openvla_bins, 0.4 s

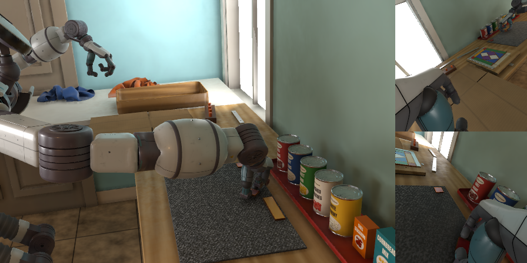R 167 185 1266, -7 89 45, 61 -32 72, 11, tips 24 35 134, 27 78 135, 8 54 86. L -442 -251 1929, 3 98 19, -98 0 18, 19, tips 25 -31 133, 25 -86 135, 9 -54 93. Camera 641, -6 -93 -35

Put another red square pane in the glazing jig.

98 89 155 130 143 132 0 128 128 128 128 128 128 129 128 124 128 128 128 128 128 128 40 128 128 128 128 128 128 128 128 128
